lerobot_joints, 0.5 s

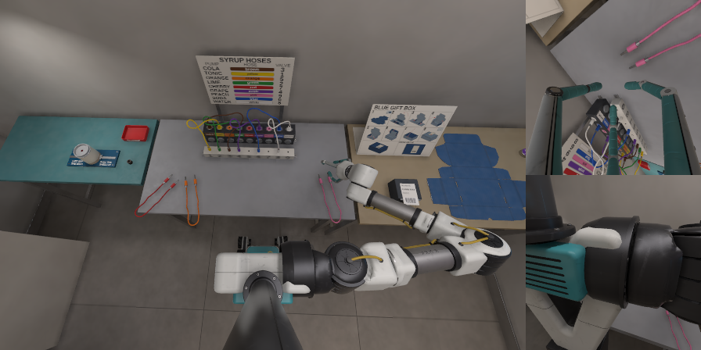R joints 74 88 -109 135 36 -44 -57, 483 -337 161, 51 15 -85, -53 83 -17, 51, tips 0 -32 199, 28 16 199, -28 16 199. Torso joints 519. Base. Head 0 68. Camera 30 -12 1169, 37 1 -93, 0 -100 -1
{"j1.pos": 74.2, "j2.pos": 87.6, "j3.pos": -108.7, "j4.pos": 134.6, "j5.pos": 36.2, "j6.pos": -43.6, "j7.pos": -56.6, "grip.pos": 29, "thumb_x.pos": 0.0, "thumb_y.pos": -32.0, "thumb_z.pos": 199.3, "index_x.pos": 27.9, "index_y.pos": 15.5, "index_z.pos": 199.2, "middle_x.pos": -27.9, "middle_y.pos": 15.9, "middle_z.pos": 199.1, "t1.pos": 519.0, "forward.pos": 0.0, "left.pos": 0.0, "turn_left.pos": 0.0, "pan.pos": 0.1, "tilt.pos": 68.0}

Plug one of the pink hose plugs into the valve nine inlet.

{"j1.pos": 59.7, "j2.pos": 86.6, "j3.pos": -116.6, "j4.pos": 124.0, "j5.pos": -22.6, "j6.pos": -31.0, "j7.pos": -52.4, "grip.pos": 29, "thumb_x.pos": 0.0, "thumb_y.pos": -32.1, "thumb_z.pos": 199.3, "index_x.pos": 28.1, "index_y.pos": 16.1, "index_z.pos": 199.2, "middle_x.pos": -28.2, "middle_y.pos": 16.4, "middle_z.pos": 199.1, "t1.pos": 519.0, "forward.pos": 0.0, "left.pos": -0.2, "turn_left.pos": 0.0, "pan.pos": 0.1, "tilt.pos": 68.0}
